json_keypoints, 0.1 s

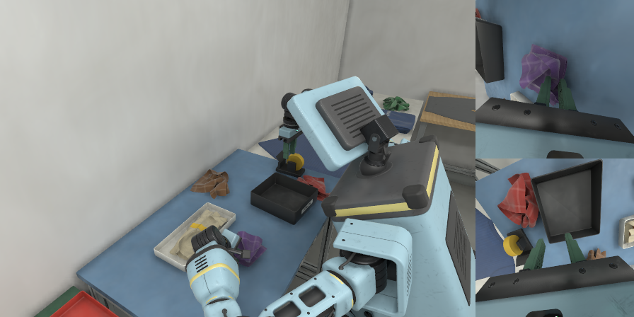R 466 -198 202, 0 1 -100, 9 100 1, 40. L 440 228 31, -4 -62 -79, 5 79 -62, 16. Base. Camera 37 838 821, 47 -72 -50, -84 -54 -1
{"right": {"points": [466.3, -200.2, 322.5, 463.6, -228.4, 202.1, 469.1, -168.5, 202.9]}, "left": {"points": [445.2, 302.1, 125.3, 441.1, 242.3, 19.9, 439.2, 214.3, 41.8]}, "base": [0.0, 0.0, 0.000]}

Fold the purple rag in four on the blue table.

{"left": {"points": [448.4, 315.3, 130.0, 444.1, 256.4, 24.1, 442.2, 228.3, 45.8]}, "base": [0.1, 0.2, 0.000]}
